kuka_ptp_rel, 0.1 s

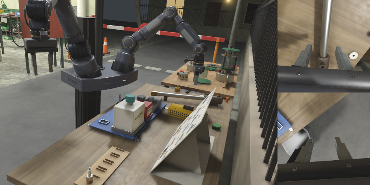R joints 38 12 -3 82 -15 73 -28, 351 -539 337, 0 0 -100, -17 -99 0, 48. L joints 31 38 9 85 -30 53 -149, 484 425 155, -1 0 -100, -62 78 1, 52. Torso joints 580. Base. Camera 1231 -898 592, -65 68 -35, 70 71 7

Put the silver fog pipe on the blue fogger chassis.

L: PTP_REL {A1 0.35, A2 2.31, A3 -0.57, A4 -0.04, A5 -0.84, A6 -2.36, A7 0.58}
